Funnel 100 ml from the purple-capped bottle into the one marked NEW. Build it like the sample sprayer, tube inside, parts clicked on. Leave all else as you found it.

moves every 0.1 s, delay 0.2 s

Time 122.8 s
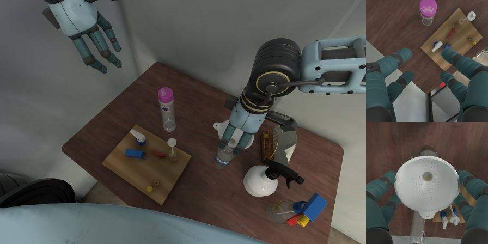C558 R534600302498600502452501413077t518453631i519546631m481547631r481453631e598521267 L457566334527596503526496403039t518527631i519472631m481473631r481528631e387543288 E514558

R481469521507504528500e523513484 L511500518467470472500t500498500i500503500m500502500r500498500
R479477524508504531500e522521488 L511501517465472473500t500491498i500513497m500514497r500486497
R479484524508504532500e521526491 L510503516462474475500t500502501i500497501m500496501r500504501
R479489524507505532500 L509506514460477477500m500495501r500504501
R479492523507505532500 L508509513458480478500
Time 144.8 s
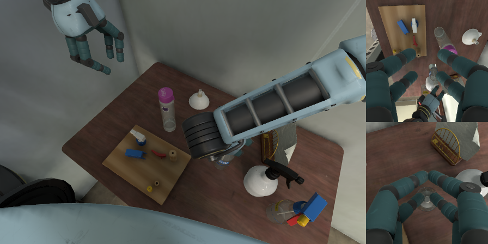C558 R537610303551577538561498421000t518494630i519509630m481512631r481489631e571524282 L455568332518598498554491584028t518522631i519478631m481478631r481522631e388529283 E514558

Rm500506500r500494500
Ri500503500r500497500
Rt501500500i500500499
Rt500501500i500499500
hold
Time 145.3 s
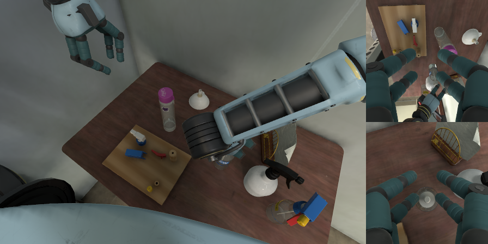C558 R537611303551577538561499421026t518479631i519521631m481520631r481480631e571524282 L455568332518598498554491584028t518522631i519478631m481478631r481522631e388529283 E514558

hold
R496486495
R492471491501502501500
R497449489504509509500
R507434488507518517500
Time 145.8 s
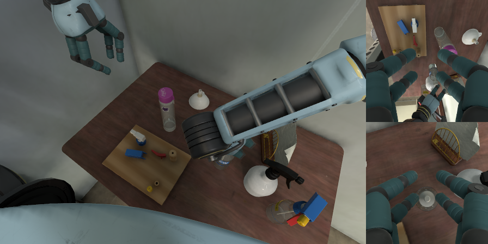C558 R536609303551577538561499421024t518480631i519520631m481520631r481480631e571523282 L455568332518598498554492584028t518522631i519478631m481478631r481522631e388529283 E514558

R525428491510528525500e567472455
R539431494511535530500e578481443 L502499498
R550438497511541533500
R555445498509544534500
R561452498507546533500
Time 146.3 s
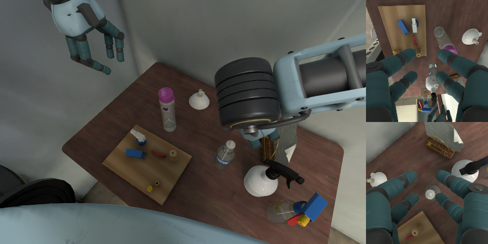C558 R542584300540586533532521408024t518480631i519520631m481520631r481480631e588513270 L455568331518598498554491584028t518522631i519478631m481478631r481522631e388529284 E514558

R566459499504548532500
R574470499502548530500
R579481498499546528500
R574493498498538522500
R563502497498529516500
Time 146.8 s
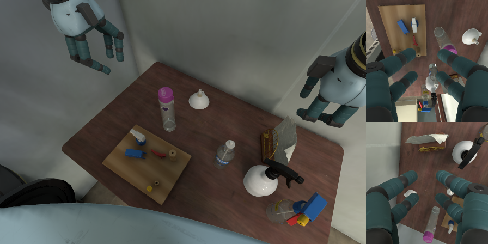C558 R566567300515596522461527412024t518480631i519520631m481520631r481480631e616521243 L455567332518598498554491584028t518522631i519478631m481478631r481522631e388529284 E514558

R541505498498518509500
hold
R507502499
hold
hold
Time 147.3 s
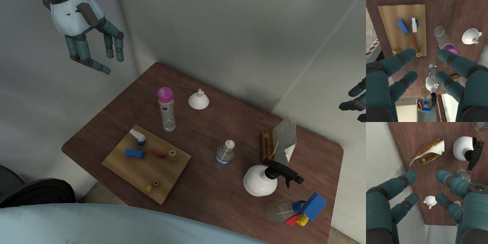C558 R585567300503599517432514429024t518480631i519520631m481520631r481480631e623533228 L455567332518598498554491584028t518522631i519478631m481478631r481522631e387529284 E514558

hold
B498500503
B494500514
B487500529
B480500544
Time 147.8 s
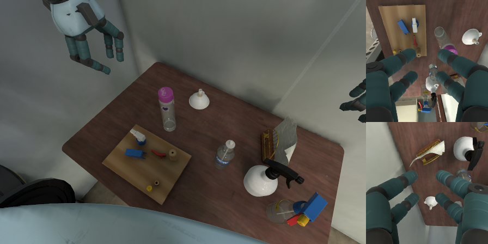C558 R585567299503599517431514429024t518480631i519520631m481520631r481480631e623533228 L455567331518598498554492584028t518522631i519478631m481478631r481522631e388529284 E514558

B473500556
B469500566
B466500573
B466500576
B466499575
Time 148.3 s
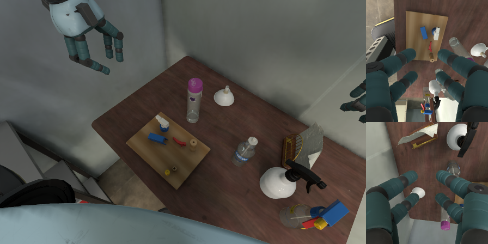C558 R585567299504599517431515429024t518480631i519520631m481520631r481480631e625533226 L455567331518598499554491584028t518522631i519478631m481478631r481522631e390529288 E514558

B468499571
B471500563
B476500553
B482500539
B489500524
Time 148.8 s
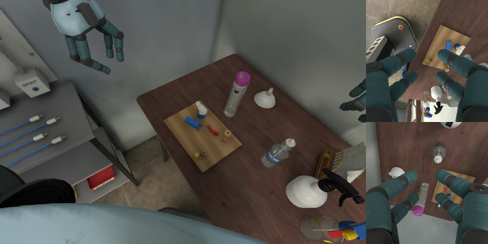C558 R585567300504599517431515429024t518480631i519520631m481520631r481480631e625533228 L455567332518598499554491584028t518522631i519478631m481478631r481522631e390529287 E514558

hold
hold
hold
hold
hold
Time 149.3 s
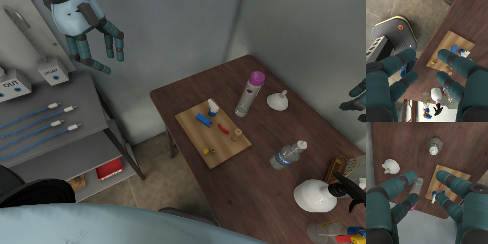C558 R585567300504599517431514429024t518480631i519520631m481520631r481480631e624533228 L455567332518598498554492584028t518522631i519478631m481478631r481522631e388529284 E514558

hold
E488497
E462489
E428479
E398470
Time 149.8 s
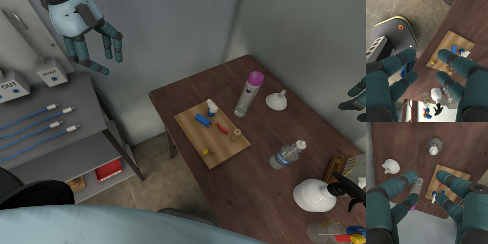C558 R584567301503599517433515428024t518480631i519520631m481520631r481480631e624533231 L453567331518598499553491585028t518522631i519478631m481478631r481522631e387529282 E513558

E384466
E391467
E417475
hold
hold
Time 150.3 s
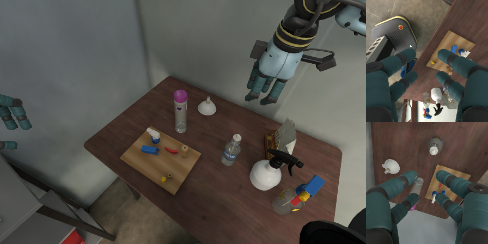C549 R539571331495599516476515404024t518480631i519520631m481520631r481480631e608536289 L410571294516598508505491600028t518522631i519478631m481478631r481522631e376532219 E484549

hold
hold
hold
hold
hold
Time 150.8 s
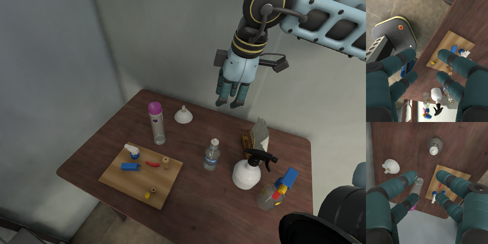C547 R527571335493599516487515402024t518480631i519520631m481520631r481480631e600537301 L403571282515598509493492599028t518522631i519478631m481478631r481522631e378533204 E477547

R491511499501492500500t500502500i500498500m500499500r500502500
R480523499502483500500t500506498i500491497m500492498r500508498
R466538500505468500500t500502499i500497499m500498499r500503499
R457548500507456499500t500506498i500490497m500491497r500509497
R453551500510447499500t500501500i500499500m500499500r500501500
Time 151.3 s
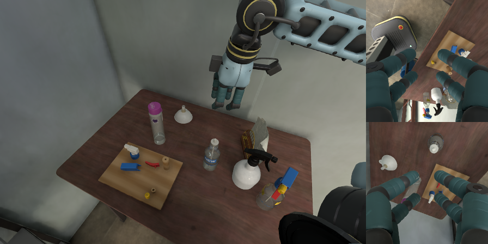C547 R523575335492598516497516401016t518484630i519516630m481517630r481484630e599537302 L403571282515598509493491599028t518522631i519478631m481478631r481522631e378533204 E477547

R453550499511443499500t500505499i500493498m500493498r500508498e478505519
R454546498513441499500t500497501i500505502m500503502r500496502
R456543499515441499500
R458541499516442499500
R459540499517442498500t500499501
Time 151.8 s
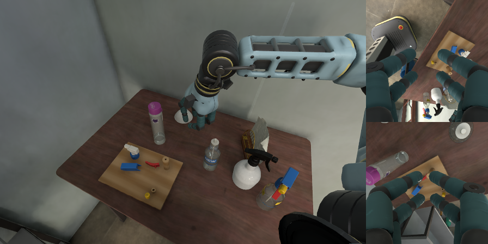C547 R505594336481596519563526427010t518486630i519512630m481513629r481488630e591539309 L403571282515598509493491599028t518522631i519478631m481478631r481522631e378533203 E477547

R459539499519443498500e475508516
R459539500521443497500
R459539500522444497500
R459540499523444496500
R458541499525445496500
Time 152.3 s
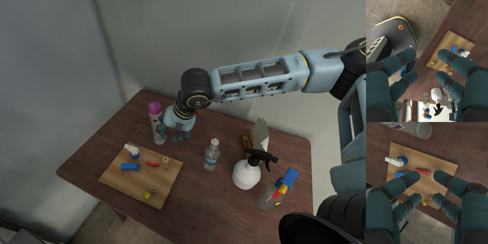C547 R488610336469592522595532499017t518483631i519516631m481516631r481484631e581542316 L403571282515598509493491599028t518522631i519478631m481478631r481522631e378533203 E477547

R457544499526446496500e461514513
R455550499527447496500e455518512
R455554499527450496500e450521510
R463554498523460497500
R474548498516472498500
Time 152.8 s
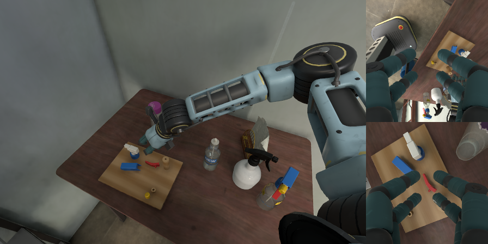C547 R470627336457587525569514571017t518484631i519516631m481516631r481484631e566547322 L403571282515598509493491599028t518522631i519478631m481478631r481522631e378532203 E477547

R487533498509485499500
hold
hold
R501502499
hold
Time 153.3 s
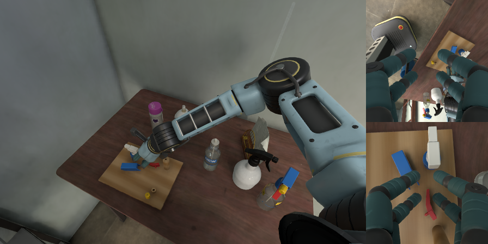C547 R462642336452584525543498590017t518484631i519516631m481516631r481484631e554556323 L403571282515598509493491599028t518522631i519478631m481478631r481522631e378533203 E477547

hold
R500505501
R499511502
R499517502500501500500
R499519501
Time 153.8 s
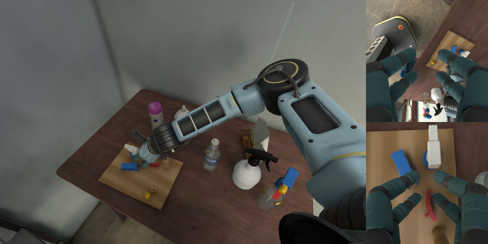C547 R461644336452584526543498590017t518484631i519516631m481516631r481484631e553556323 L403571282515598509493491599028t518522631i519478631m481478631r481522631e378533203 E477547

R501517500
R501513499
R501508499
hold
hold
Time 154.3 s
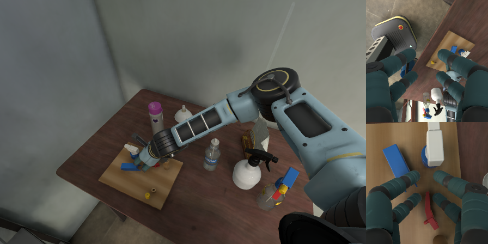C547 R461650337452584526544498590017t518484631i519516631m481516631r481484631e551561323 L403571282515598509493491599028t518522631i519478631m481478631r481522631e378533203 E477547

hold
hold
hold
R501499500
R501500501t500505500i500495500m500496500r500505500
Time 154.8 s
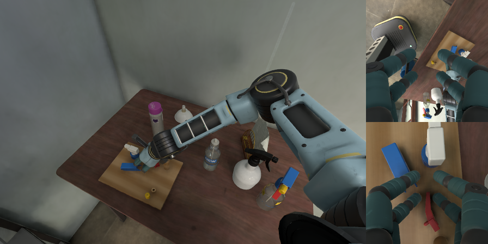C547 R461651337452584526544498590017t518484631i519516631m481516631r481484631e551562323 L403571282515598509493491599028t518522631i519478631m481478631r481522631e378533203 E477547

hold
Rt500505500i500495500m500496500
Rt500505500i500495500m500496500r500505500
Rt500505500i500495500m500496500r500505500
Rt500505500i500495500m500496500r500505500
